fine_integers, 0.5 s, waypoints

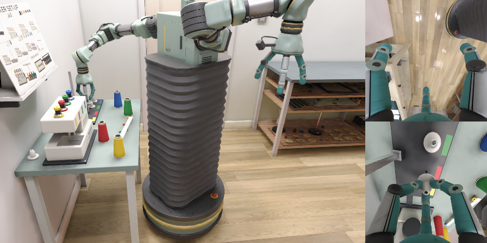R 390 -436 111, 2 3 -100, -58 82 1, 17, tips 0 -17 146, 15 8 146, -13 7 147. L 163 586 443, 0 0 -100, 0 -100 0, 142, tips 0 82 147, 71 -41 147, -71 -41 147. Base. Camera 930 957 698, -61 -65 -46, -74 67 3
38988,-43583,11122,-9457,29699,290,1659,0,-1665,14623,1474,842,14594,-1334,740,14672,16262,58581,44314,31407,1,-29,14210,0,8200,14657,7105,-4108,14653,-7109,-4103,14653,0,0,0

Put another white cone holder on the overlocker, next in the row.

39010,-43531,10172,-9460,29698,291,121,0,-929,14327,648,257,14176,-412,93,14175,16278,58595,44305,31409,1,-35,14210,0,8202,14656,7108,-4110,14652,-7111,-4104,14652,-10,3,-1
